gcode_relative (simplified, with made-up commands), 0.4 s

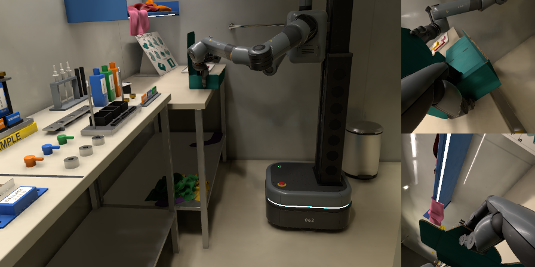R 646 -147 974, -6 97 22, 100 5 5, 2, tips 17 32 124, 24 50 125, 6 52 124, -13 51 121. L 555 119 825, 1 -7 -100, -4 100 -7, 9, tips 17 -40 121, 25 -65 124, 6 -66 124, -14 -68 121. Base. Camera 263 1885 1187, 17 -93 -33, -98 -16 -5

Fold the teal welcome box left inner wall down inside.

T1 G91 G1 X0.0 Y0.0 Z0.0 A0.0 B0.0 C0.0 S42.2
T1 M100 (thumb) 0.0 -20.2 0.8
T1 M100 (index) 2.2 23.1 -1.4
T1 M100 (middle) 0.0 20.2 0.1
T1 M100 (ring) -2.7 23.9 -0.2
T2 G91 G1 X0.0 Y0.0 Z0.0 A0.0 B0.0 C0.0 S43.3
T2 M100 (thumb) 0.0 21.2 1.4
T2 M100 (index) 1.1 -12.0 0.1
T2 M100 (middle) 0.0 -9.6 0.3
T2 M100 (ring) -1.1 -9.4 0.1
